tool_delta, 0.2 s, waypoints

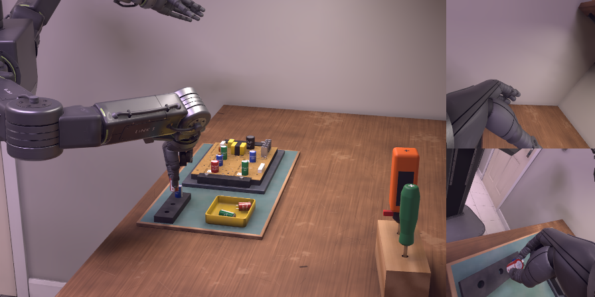R -103 583 1423, 0 100 0, -26 0 97, 6, tips 13 25 104, 13 50 105, 6 37 55, -8 34 49, -18 33 44. L -71 324 1933, 86 45 -24, -24 -7 -97, 81, tips 13 10 103, 18 -89 104, 3 -89 105, -11 -90 102, -24 -88 86. Camera 1480, 0 34 94, 100 0 0

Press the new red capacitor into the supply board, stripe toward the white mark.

R470520469500500534494t501514496i502487495m500501498r500501498l500500500 L500500500
